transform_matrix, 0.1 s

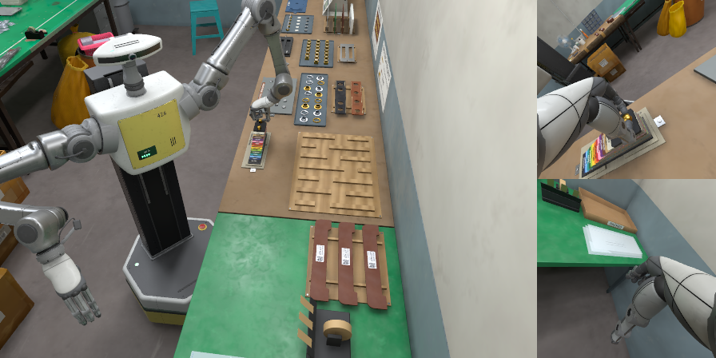R 518 -427 190, 0 0 -100, 100 0 0, 104, tips 9 -10 133, 25 112 135, 7 113 135, -11 113 131. L 34 536 82, 0 0 -100, 72 70 0, 4, tips 17 -36 122, 18 -65 123, 7 -48 68, -11 -46 60. Base. Camera 1272 -376 1139, -58 45 -68, 62 78 -2
right matrix: -0.001 1.000 -0.003 0.518 1.000 0.001 0.001 -0.427 0.001 -0.003 -1.000 0.190; gripper: 0.104; thumb: 0.009 -0.010 0.133; index: 0.025 0.112 0.135; middle: 0.007 0.113 0.135; ring: -0.011 0.113 0.131
left matrix: -0.697 0.717 0.000 0.034 0.717 0.697 -0.002 0.536 -0.002 -0.001 -1.000 0.082; gripper: 0.004; thumb: 0.017 -0.036 0.122; index: 0.018 -0.065 0.123; middle: 0.007 -0.048 0.068; ring: -0.011 -0.046 0.060
base: 0.000 0.000 0.000

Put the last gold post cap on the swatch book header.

right matrix: -0.001 1.000 -0.002 0.518 1.000 0.001 0.001 -0.428 0.001 -0.002 -1.000 0.190
left matrix: -0.697 0.717 0.000 0.034 0.717 0.697 0.000 0.535 0.000 0.000 -1.000 0.077; gripper: 0.000; thumb: 0.017 -0.044 0.119; index: 0.020 -0.058 0.120; middle: 0.007 -0.047 0.068
